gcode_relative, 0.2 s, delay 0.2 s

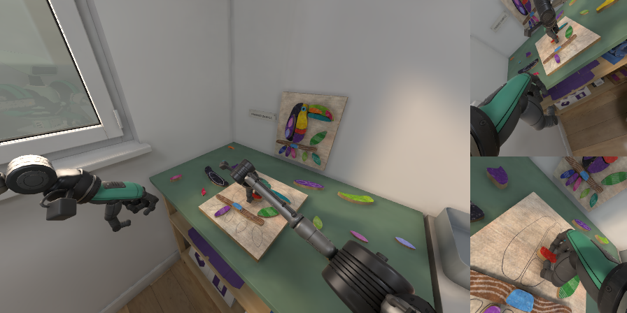R 652 -57 823, -1 0 -100, 78 -63 0, 8, tips 18 31 106, 18 62 108, 7 44 65, -10 42 58, -22 42 52. L 437 270 945, -1 0 -100, -77 64 1, 17, tips 17 -25 106, 17 -69 108, 6 -43 74, -10 -40 66, -21 -39 60. Base. Camera 167 4 1289, 88 4 -48, 4 -100 -1

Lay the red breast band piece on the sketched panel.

T1 G91 G1 X0.0 Y0.0 Z0.0 A0.0 B0.0 C0.0 S10.3
T1 M100 (thumb) -0.6 -4.9 2.2
T1 M100 (index) -1.0 7.0 2.1
T2 G91 G1 X0.0 Y0.0 Z0.0 A0.0 B0.0 C0.0 S16.8
